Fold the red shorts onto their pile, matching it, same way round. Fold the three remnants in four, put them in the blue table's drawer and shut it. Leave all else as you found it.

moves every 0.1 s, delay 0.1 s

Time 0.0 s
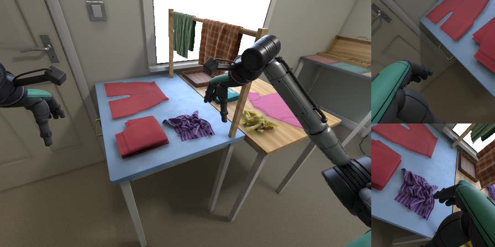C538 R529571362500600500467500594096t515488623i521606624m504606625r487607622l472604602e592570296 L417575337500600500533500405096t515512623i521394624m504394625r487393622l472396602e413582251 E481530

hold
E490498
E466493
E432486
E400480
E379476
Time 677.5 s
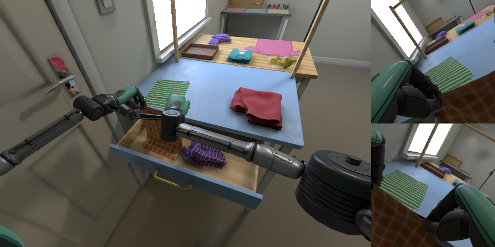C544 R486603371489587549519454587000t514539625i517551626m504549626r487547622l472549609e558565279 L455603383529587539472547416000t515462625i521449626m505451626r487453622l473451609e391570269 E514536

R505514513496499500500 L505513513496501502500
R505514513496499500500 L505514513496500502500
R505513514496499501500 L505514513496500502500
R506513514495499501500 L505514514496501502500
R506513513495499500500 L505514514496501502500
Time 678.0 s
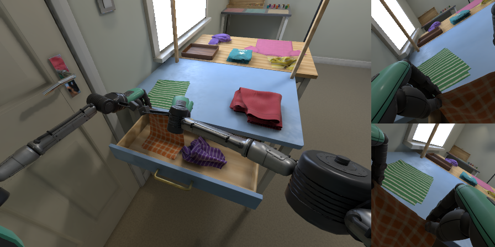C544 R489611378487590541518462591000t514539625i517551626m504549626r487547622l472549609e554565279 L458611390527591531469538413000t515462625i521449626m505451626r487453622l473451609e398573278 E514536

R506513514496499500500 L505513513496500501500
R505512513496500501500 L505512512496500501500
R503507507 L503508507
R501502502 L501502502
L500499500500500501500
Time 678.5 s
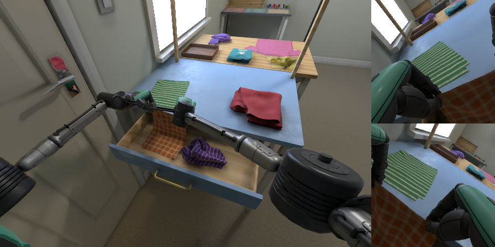C544 R491617383486593534518468593000t514539625i517551626m504549626r487547622l472549609e547564279 L460617395525594525468532411000t515462625i521449626m505451626r487453622l473451609e406574284 E514536

hold
hold
hold
R501499502 L501499502
R503499505501500500500 L503499505501500499500
R503498507 L503499506502500499500
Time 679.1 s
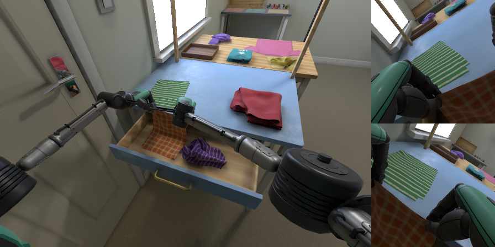C544 R491617384486593534518468593000t514539625i517551626m504549626r487547622l472549609e547563279 L460617396524594525468532411000t515462625i521449626m505451626r487453622l473451609e407574285 E514536

R503499506501500500500 L503499505
R500503498502500499500 L500502499
R497508491 L497507492501500500500
R496510488501500500500 L496509488502500499500
R496509488501500500500 L496509487
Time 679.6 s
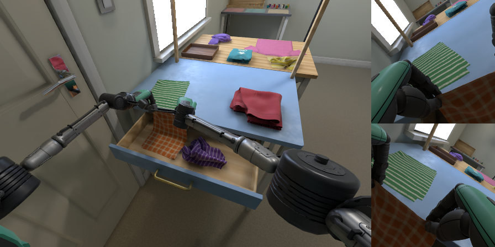C544 R492618384487592537517466592000t514539625i517551626m504549626r487547622l472549609e546564278 L461618396525593527468534412000t515462625i521449626m505451626r487453622l473451609e407575285 E514536

R496510487501500500500e507505498 L496510488
R496509488 L496510488501499500500
R497509488501501500500 L496509488
R496510488 L496510488501500499500
R496510488501500500500 L496509488
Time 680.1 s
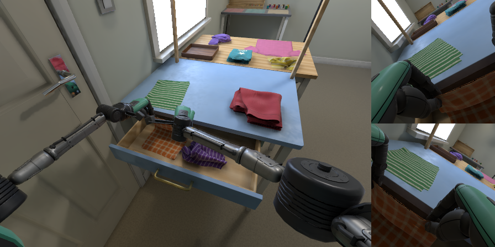C544 R490624378487591539518464591000t514539625i517551626m504549626r487547622l472549609e549568277 L458624390526592529469536412000t515462625i521449626m505451626r487453622l473451609e403577279 E514536

R496510488 L496510488501500500500
R497510488501500500500 L496510488501500500500
R496509488 L496510488
R496510489 L496510489
R496511489498500500500 L496511490499500501500
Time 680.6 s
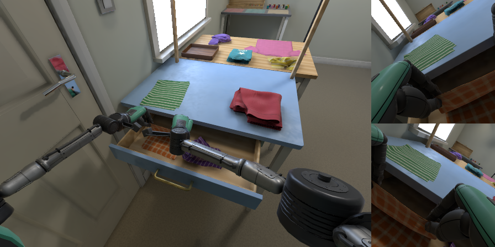C544 R487629371487591540518462591000t514539625i517551626m504549626r487547622l472549609e551573275 L456629383527591530469538413000t515462625i521449626m505451626r487453622l473451609e399578273 E514536

R496512490 L496512490498500501500
R496512490498499501500 L496511490497501501500
R496512489497499501500 L496511489
R496511489 L497511489498500501500
R496511489498500500500 L496512489498500501500
